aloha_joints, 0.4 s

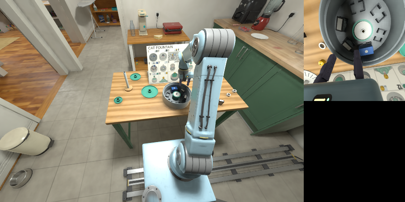R joints 11 34 -1 96 -24 76 -29, 532 -105 970, -26 1 -97, 5 100 0, 47. Torso joints 511. Base. Camera 13 176 1490, 60 -7 -80, -12 -99 0
[0.193, 0.600, -0.013, 1.674, -0.413, 1.329, -0.507, 0.65, 0.511, 0.000, 0.000, 0.000]

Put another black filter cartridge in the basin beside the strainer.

[0.360, 0.635, -0.082, 1.654, -0.479, 1.426, -0.676, 0.65, 0.511, 0.000, 0.000, 0.000]
